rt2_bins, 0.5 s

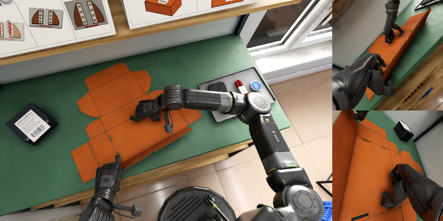R 578 -63 849, 2 0 -100, 59 81 1, 29, tips 14 16 107, 16 78 108, 6 43 74, -10 40 66, -22 39 60. L 458 140 891, 15 -10 -98, -79 58 -18, 29, tips 16 -16 107, 16 -78 108, 6 -44 74, -10 -40 66, -21 -39 59. Base. Camera 308 65 1652, 29 -26 -92, -61 -79 3

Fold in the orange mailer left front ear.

0 128 128 128 128 128 128 173 127 127 129 128 128 128 128 128 128 128 128 128 128 128 128 154 135 134 128 130 115 177 128 128 128 128 128 128 128 128 128 128 128 128 128 128 128 128 128 128
